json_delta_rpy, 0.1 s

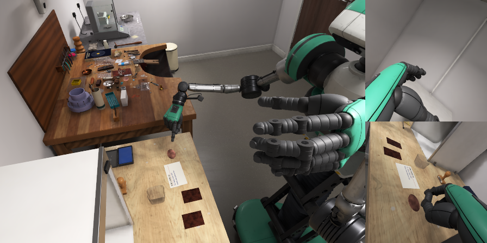R 537 -338 72, 12 17 -98, 59 78 21, 0, tips 33 78 94, 28 106 124, 5 40 64, -10 37 59, -22 38 55. L 499 266 659, 86 -50 -11, -50 -81 -31, 96, tips 15 12 123, 21 -106 124, 4 -106 125, -13 -107 122, -28 -104 102. Camera 645 467 854, -13 -74 -66, -97 22 -5

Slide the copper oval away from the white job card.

{"right": {"position": {"x": 0.4, "y": 0.2, "z": -5.3}, "rotation": {"roll": -0.2, "pitch": -0.3, "yaw": 0.2}}}
